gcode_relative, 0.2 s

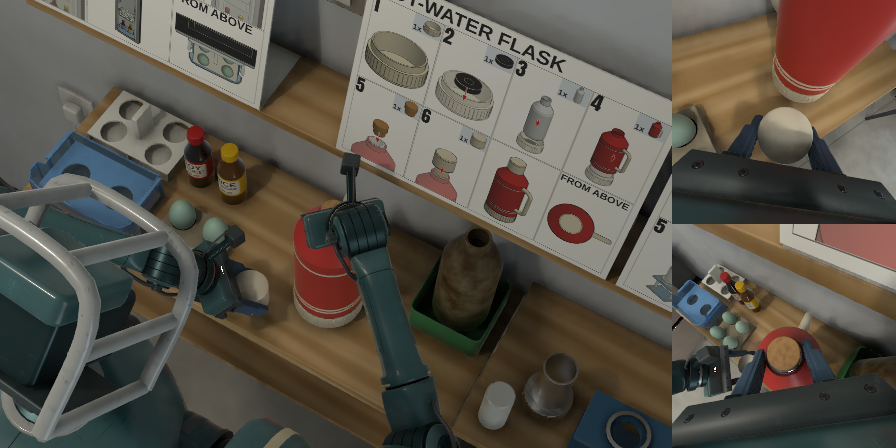R 543 -34 257, 42 43 -80, 72 -69 1, 50. L 464 62 58, 46 -41 -79, -66 -75 0, 58. Base. Camera -223 -440 1665, 46 24 -85, 50 -87 3

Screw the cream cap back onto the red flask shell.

T1 G91 G1 X1.1 Y-0.1 Z-6.6 A-0.1 B0.2 C0.1 S70.1
T2 G91 G1 X2.0 Y-4.5 Z34.5 A0.0 B-0.4 C0.5 S46.3
